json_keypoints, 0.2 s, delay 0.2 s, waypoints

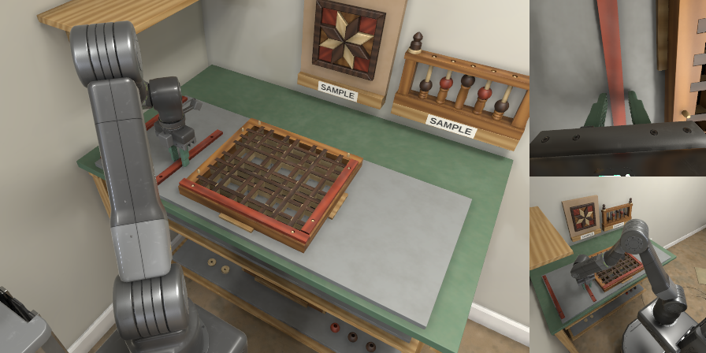R 482 313 854, 0 0 -100, -7 -100 0, 32. Base. Camera -165 -384 1661, 61 39 -69, 53 -85 -1
{"arm": {"points": [482.0, 313.1, 974.1, 484.1, 339.4, 854.2, 480.4, 287.4, 854.0]}, "base": [0.0, 0.0, 0.000]}

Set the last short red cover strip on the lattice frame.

{"arm": {"points": [482.1, 313.7, 969.5, 483.1, 324.2, 849.5, 481.7, 304.2, 849.5]}, "base": [0.4, 0.2, 0.001]}
